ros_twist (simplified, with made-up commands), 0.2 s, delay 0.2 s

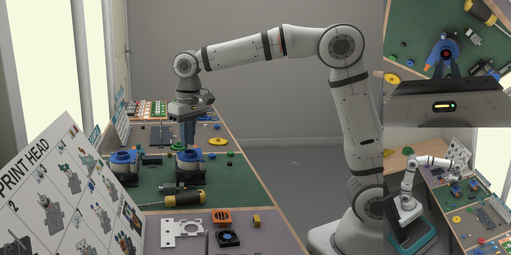R 432 -341 917, 0 0 -100, 95 32 0, 16. Camera 813 446 1244, -43 -85 -31, -90 44 1

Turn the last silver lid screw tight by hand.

twist: {linear: {x: -0.014, y: 0.035, z: 0.001}, angular: {x: -0.01, y: 0.04, z: 2.04}}
gripper: {position: 0.016}
